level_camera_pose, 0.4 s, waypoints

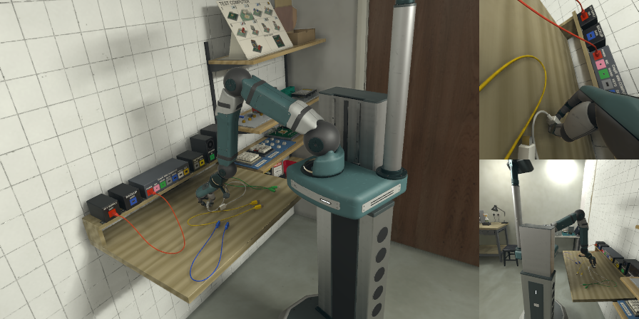R -221 771 1298, 2 92 39, -100 -1 6, 0, tips 15 37 124, 16 59 125, 7 44 66. Base. Camera 1589, -4 40 91, 99 11 0
R445693574502592539400499506000t500500500i500500500m500500500 B500500500

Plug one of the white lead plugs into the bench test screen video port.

R445693574491580559401499486000t501504499i501495498
